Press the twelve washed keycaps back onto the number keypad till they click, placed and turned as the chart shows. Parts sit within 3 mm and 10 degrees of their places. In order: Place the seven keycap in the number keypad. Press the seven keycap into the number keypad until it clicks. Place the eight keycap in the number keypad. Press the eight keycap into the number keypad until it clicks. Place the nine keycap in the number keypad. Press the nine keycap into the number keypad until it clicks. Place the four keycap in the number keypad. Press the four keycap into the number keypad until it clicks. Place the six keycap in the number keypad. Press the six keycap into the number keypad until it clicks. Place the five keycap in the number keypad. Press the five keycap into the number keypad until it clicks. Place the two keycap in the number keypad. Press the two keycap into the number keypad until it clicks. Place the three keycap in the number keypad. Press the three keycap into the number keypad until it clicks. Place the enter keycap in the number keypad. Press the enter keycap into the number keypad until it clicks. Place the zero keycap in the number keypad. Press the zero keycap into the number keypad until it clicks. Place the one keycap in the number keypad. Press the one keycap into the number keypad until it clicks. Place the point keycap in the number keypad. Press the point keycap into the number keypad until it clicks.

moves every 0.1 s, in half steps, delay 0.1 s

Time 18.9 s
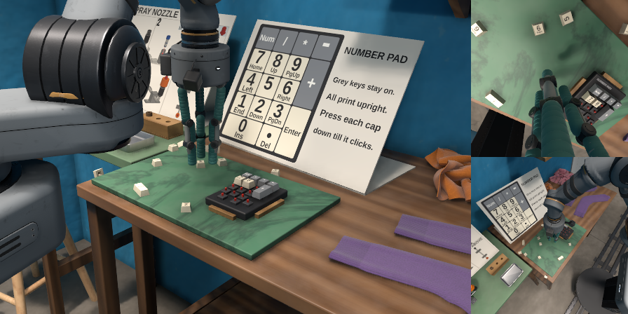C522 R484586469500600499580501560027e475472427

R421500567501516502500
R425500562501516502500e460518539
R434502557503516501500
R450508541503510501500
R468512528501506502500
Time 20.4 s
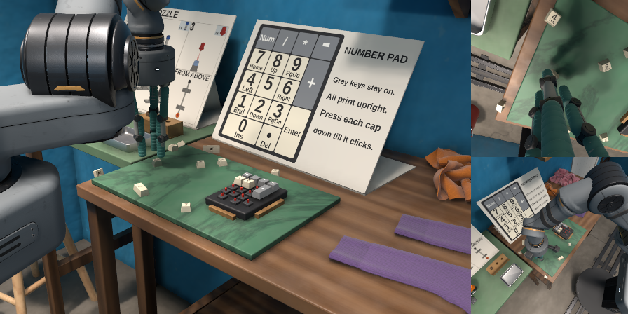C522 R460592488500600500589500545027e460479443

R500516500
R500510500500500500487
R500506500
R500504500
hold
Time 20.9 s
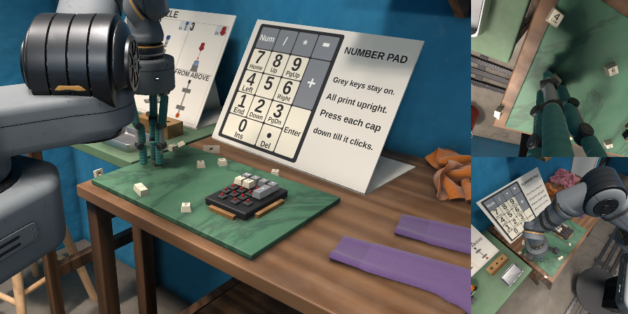C522 R460595488500600500589500545019e459481445

hold
hold
R500488500
R503474498500498500506
R515462489500496500500
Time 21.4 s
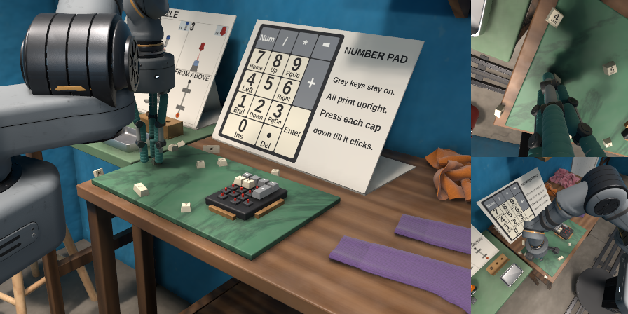C522 R460594488500600500589500545017e459481445

R530456476500494500500
R550466459500490500500
R567480445498486501500
R576492439498484501500
R581498436497482499500
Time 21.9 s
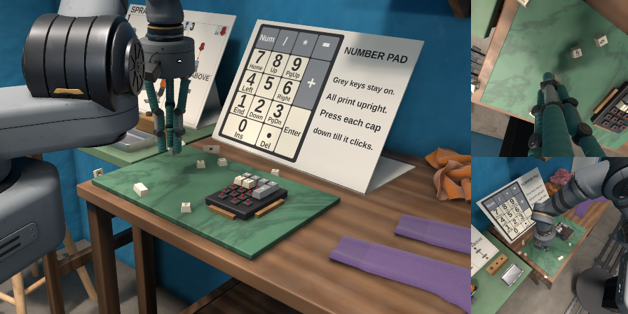C522 R472585478499600500584500554017e466474435

R583500435499482498500
R583500435500482500500
R582500434500482500500
R580500435499484498500
R578500438499484498500
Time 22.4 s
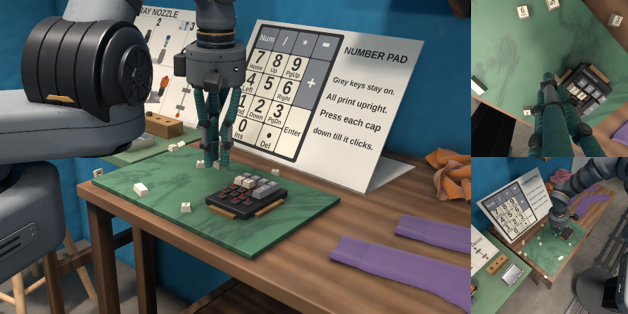C522 R495585460499600500574500567017e479471421

R570502445499486498500
R552506458500490500500
R533508474499492498500
R516506488
hold
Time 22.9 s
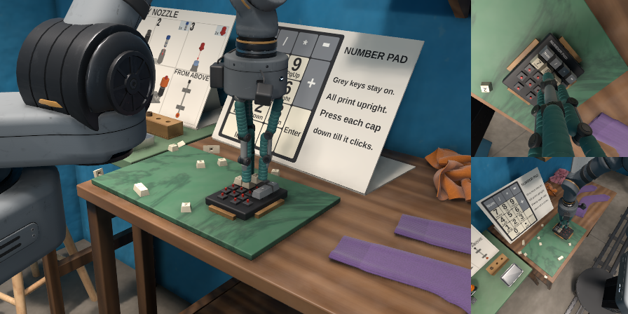C522 R509586448500600500566500575017e487471413

hold
hold
R500500500
R500504500501502502500
R500508500
R500510500
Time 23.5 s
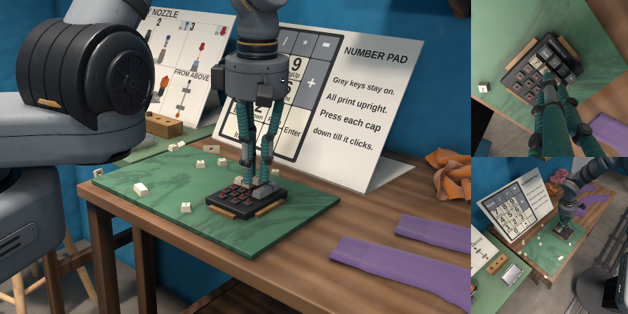C522 R510587448500600500567500574017e488472413

R500510500
R500506500
R500504500500500500510
hold
R500500500
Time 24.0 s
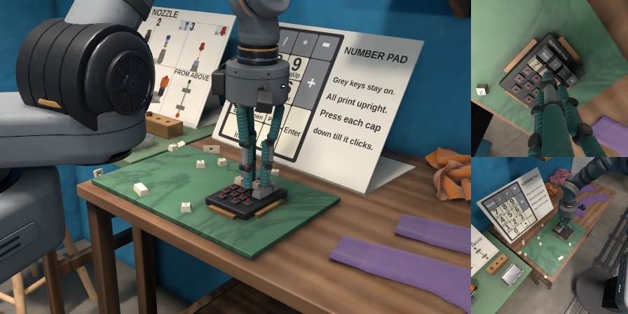C522 R510589448499600500567500574021e489473414

hold
hold
hold
R501496497
R504494495498500501500
R513496486495500499500
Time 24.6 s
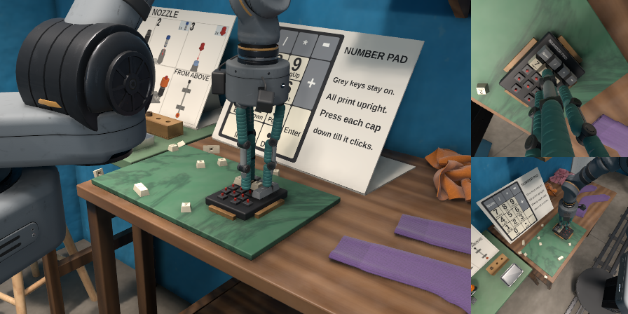C522 R510588448499600500567500574027e488472413

R520500479491500496500
R514504485
R504508495
R499510498
R499510498
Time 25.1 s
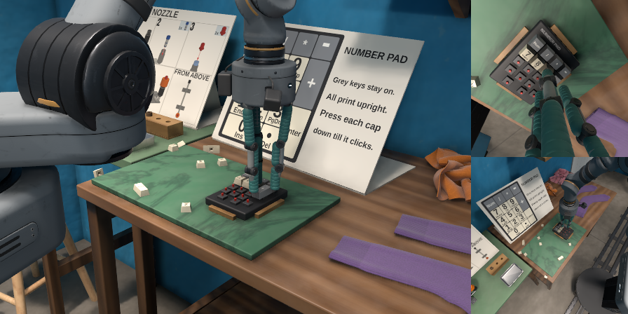C522 R513589445501600496567502574027e490473414

R499510498
hold
hold
R500496500501500502500
R499486503505500501500
R488482516505502501500
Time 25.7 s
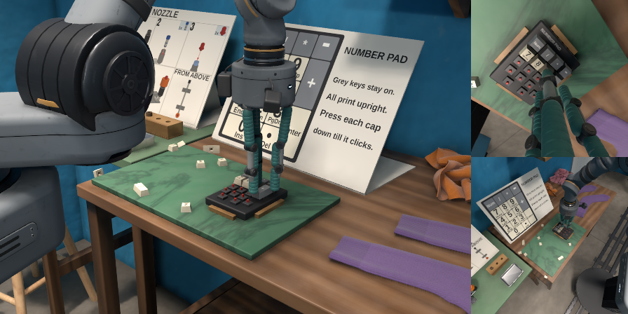C522 R513588445500600498567501574027e489472412

R474488531
R460496558500502500500
R449500576500504500500e473514546
R438500585500506500500
R437500586500506500500
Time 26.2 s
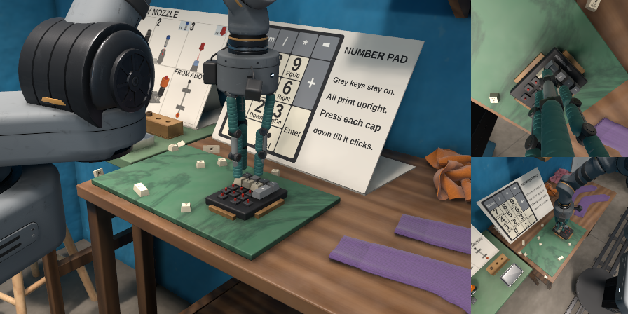C522 R503586459500600499569500572027e483474421

R435500591500504500500
R437500590500504500500
R437500590501506502500
R435500591503506501500
R435502591502506499500
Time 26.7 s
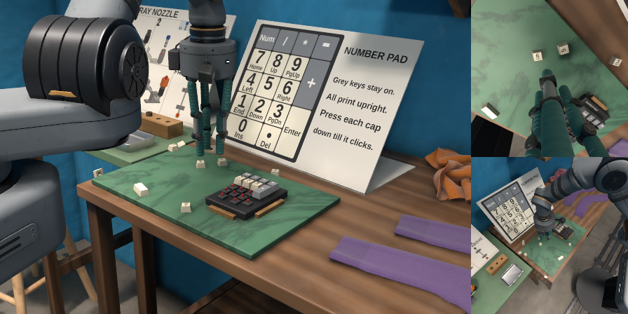C522 R487586481500600499573501569027e475478436

R435502591
R442500583502504499500
R447500575503504501500
R460508558503504501500
R474514538
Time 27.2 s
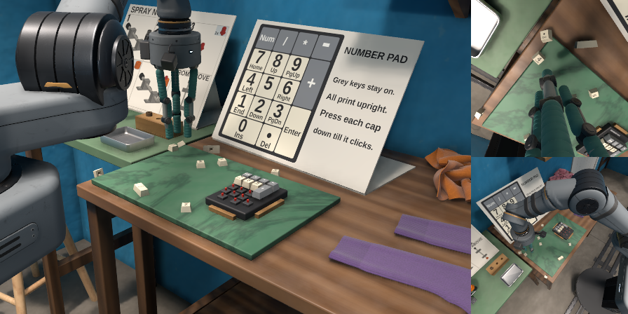C522 R470586504500600499576501565027e463486453

R488510519
hold
hold
R500500500500500500500
R500500500
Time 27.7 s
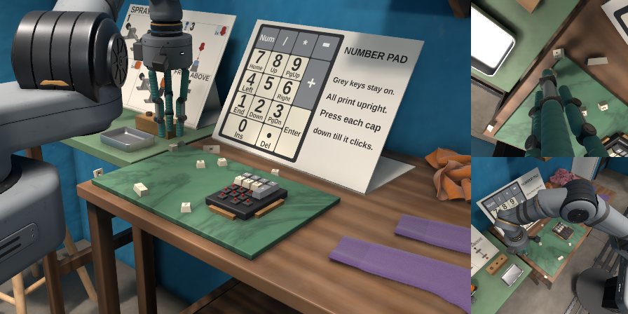C522 R467588509500600500576500565027e461490457

hold
R500502500
R498512497
R495524496
R495528496502500499500
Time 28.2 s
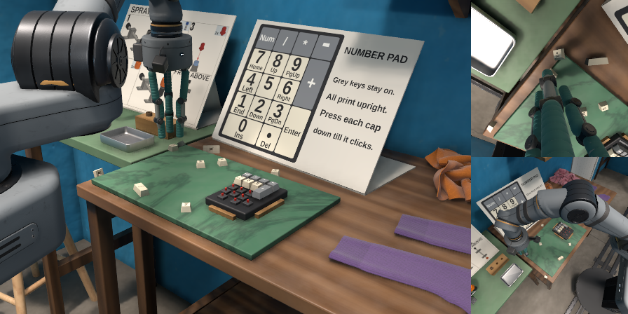C522 R467589509500600499576501565027e461490457

R498526497
R501518497
R500510500500500500487
R500504500
R500504500
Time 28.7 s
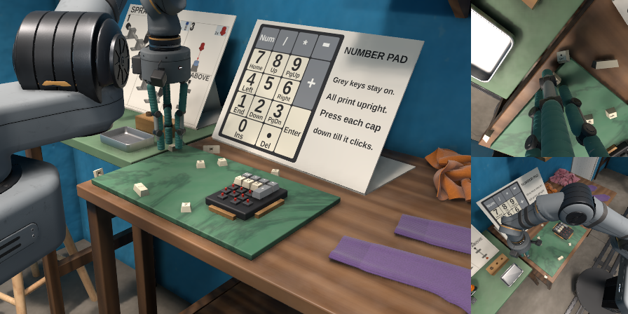C522 R466595508500600500576500565027e461492458

R500502500
hold
hold
R500488500
R501474497500500500506
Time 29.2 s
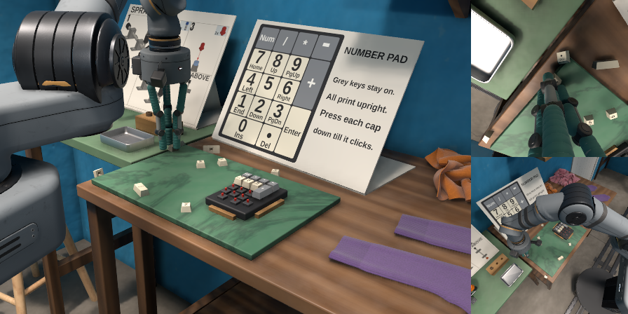C522 R466595508500600500576500565017e461492458

R509462483498498501500
R521456465
R536464442499496503500
R545480423498494501500
R551492410498494501500
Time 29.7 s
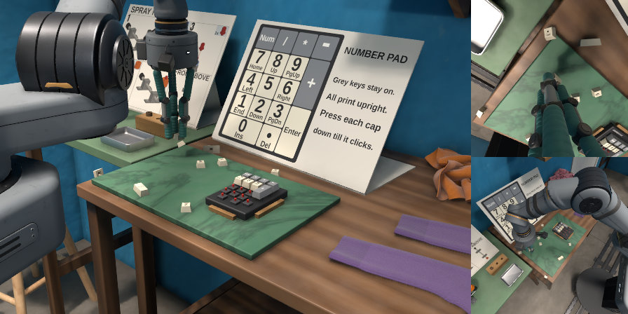C522 R472586499500600500575500567017e464484450

R553498404498492501500e540470430
R555500403498492501500e541476427
R556500402498494501500
R554500406498494501500
R553500409498492501500
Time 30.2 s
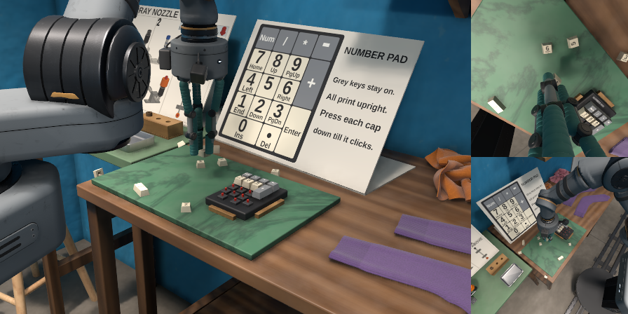C522 R487585473499600500570500571017e474475430

R551500412499492498500
R546500420499494498500
R534504439
R522508459498498501500
R512508481
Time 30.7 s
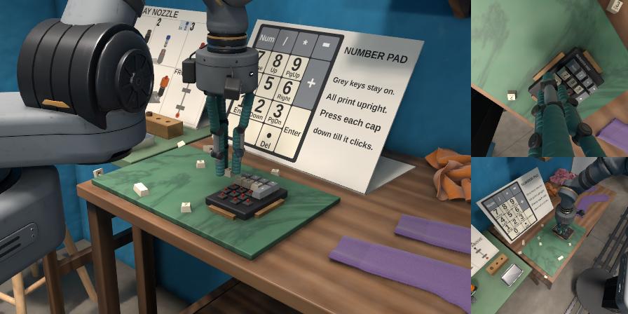C522 R498586452499600500566500575017e481470415

hold
R500500500
hold
hold
hold
R500504500
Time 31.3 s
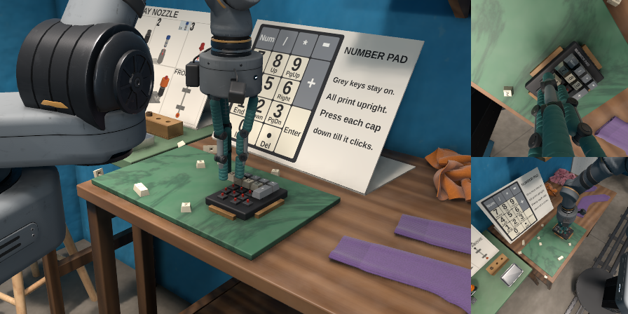C522 R499586451499600500566501575017e482470414

R500506500499500498500
R500508500
R500510500
R500512500
R500508500
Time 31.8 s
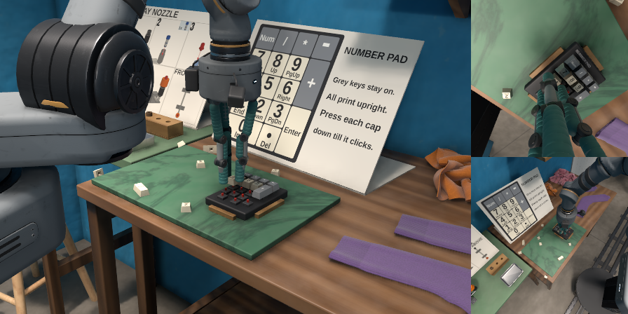C522 R499589451500600499566501576017e483471415

R500504500500502500510
hold
hold
hold
hold
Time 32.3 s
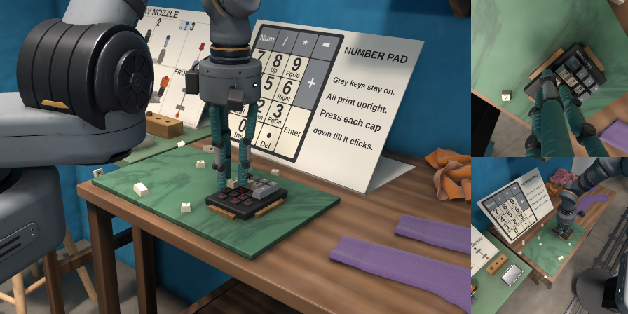C522 R499589451500600499566500575027e483472416

hold
R502496499
R504492495
R513492486497500499500
R520498479494500497500
R515504486
R502510496
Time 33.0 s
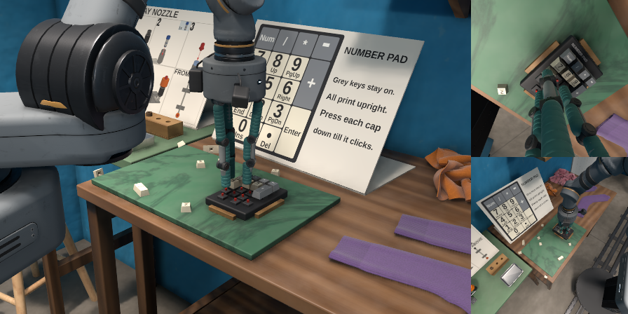C522 R502588448501600497566501575027e484471414

R499510498
R499510498
hold
hold
R499496498501500502500
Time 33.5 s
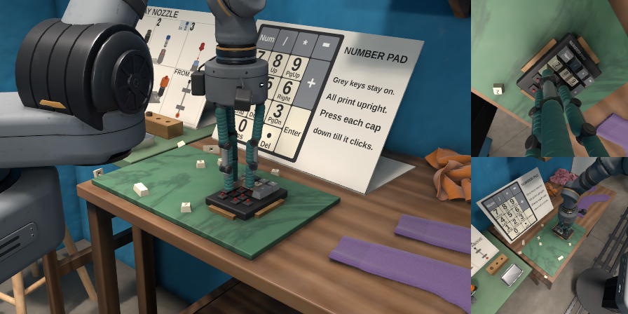C522 R502589448502600497566501575027e484472415

R498484504505500504500
R491482519505508501500
R481488539503520501500
R468496565500530500500
R461500583498540501500
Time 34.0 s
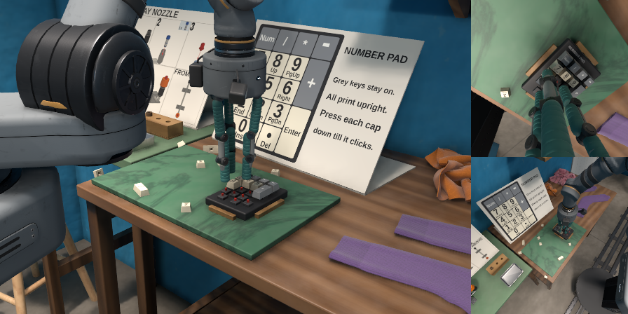C522 R500586452500600501571500570027e483470414

R456502588500544500500
R455502589500544500500
R455500589502544499500
R458502587502542499500
R465508571502534499500
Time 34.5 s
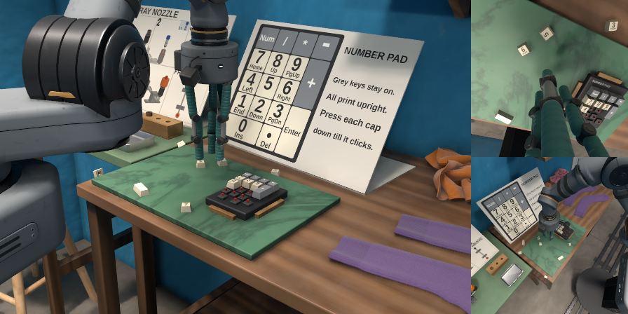C522 R489586475500600500593500536027e476476432

R476512551502524499500
R489508525503514501500
hold
R502500499
hold
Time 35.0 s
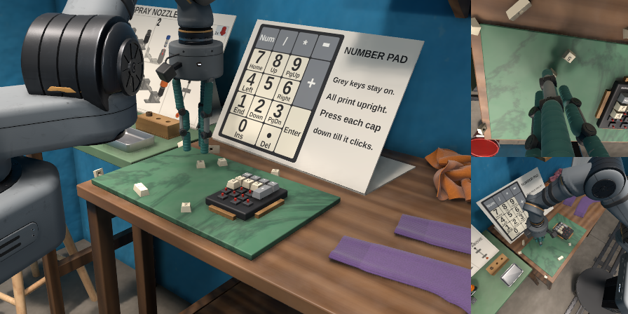C522 R483588487500600500599500517027e472480441

R498504501
R497514499
R494524497497500499500
R496528498
R498526501
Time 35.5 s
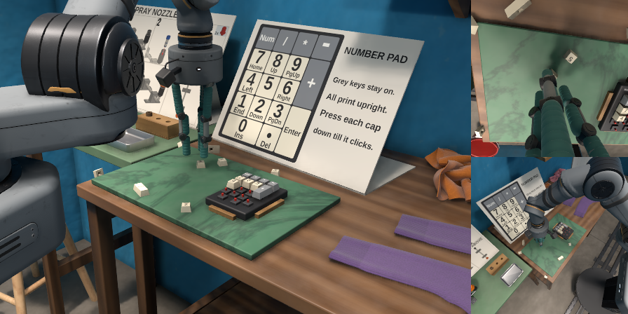C522 R482591486500600500599500517027e472481442

R499518498
R500510500502500499487
R500506500
hold
hold
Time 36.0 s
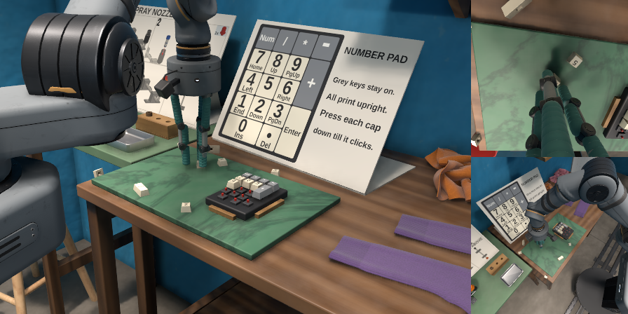C522 R482595487501600500599499517023e472483443

hold
hold
R500488500
R502474496501502502506
R511462480499512503500
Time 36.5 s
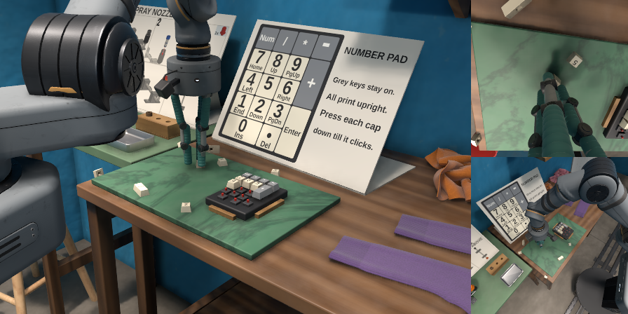C522 R482595487501600500599499517018e472483443

R525456460499526503500
R540466437500540500500
R550482420498552501500
R555492412498558501500
R557498411498560501500e535484433
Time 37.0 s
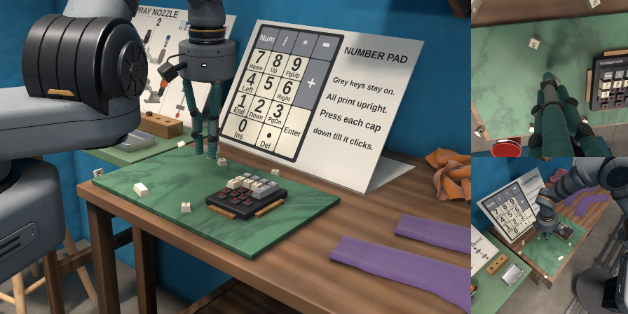C522 R490586474500600501599501488018e476474430

R555500412498558501500
R552500414500554500500
R542506429500546500500
R531508450497532499500
R517506474497516499500
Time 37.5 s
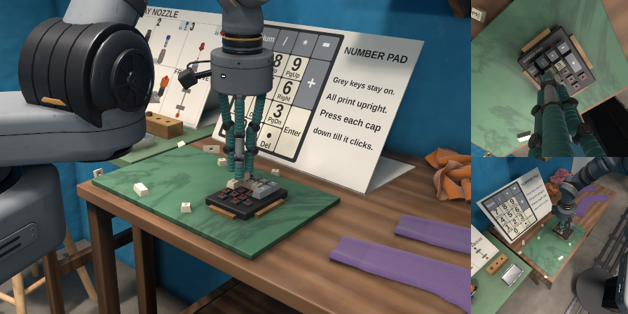C522 R504586451499600502580502440018e485470414

hold
hold
R499500503500500500500
hold
hold
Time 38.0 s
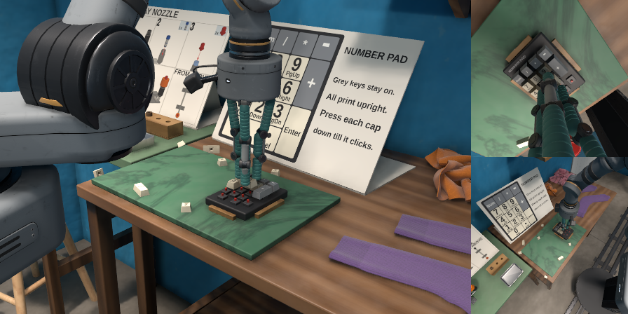C522 R506587447500600501575501434018e486470413

hold
R500502500
R500504500499498498500
R500506500
R498510501
R499510498
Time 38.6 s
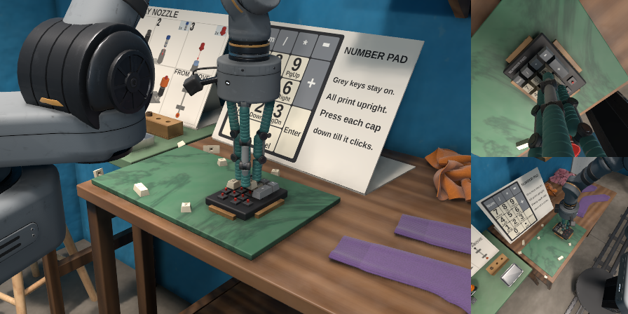C522 R506588448500600500576500435018e486470413

R499506498
R500504500500500500510
R500502500500500500509
hold
hold
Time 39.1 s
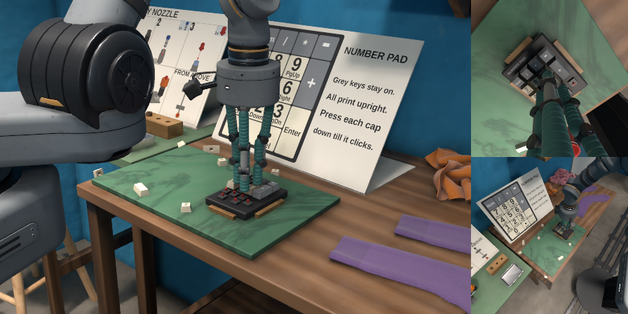C522 R506589448500600500576500435027e486471414

hold
hold
R499496498
R495494496
R485494486499498505500
R479498480496498509500
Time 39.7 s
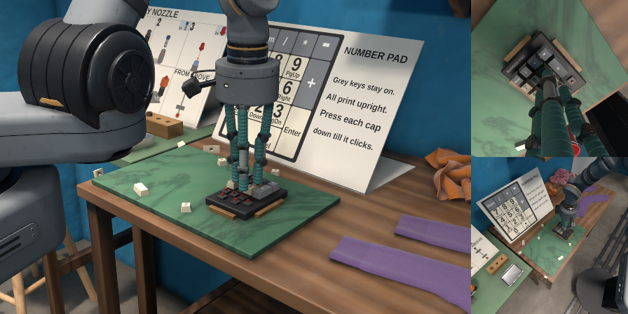C522 R505588447500600500576500435027e486471413

R485504486498500508500
R495510496
R498510501
R498510501
hold
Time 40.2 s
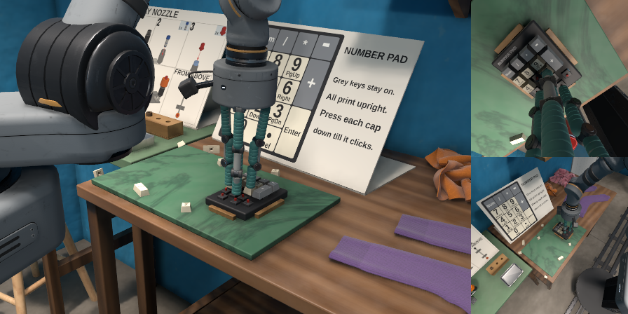C522 R503589444496600499576503435027e487470412

hold
hold
R500496500501500497500
R500486504502498492500
R495482524501486495500
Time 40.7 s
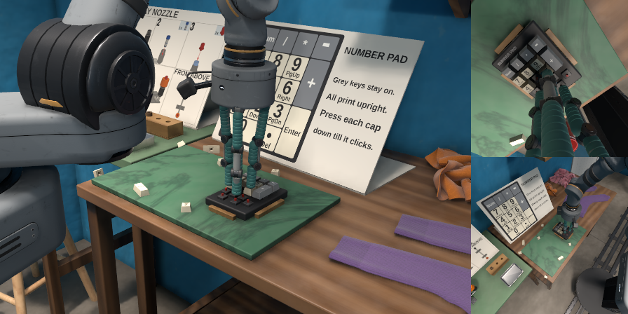C522 R503588444498600500576501435027e486470412

R490488546499470498500
R485496574500452500500
R481500594500438500500
R481500602500434500500
R480502604500432500500
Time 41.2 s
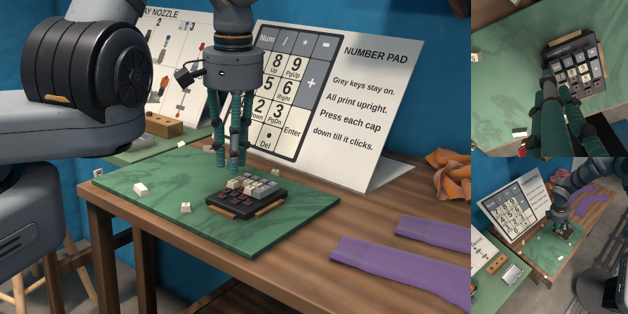C522 R499586462499600499596500471027e482472421

R480502604502432499500
R481502599502434499500
R485506581502446499500
R489514557503462501500
R494510529503480501500
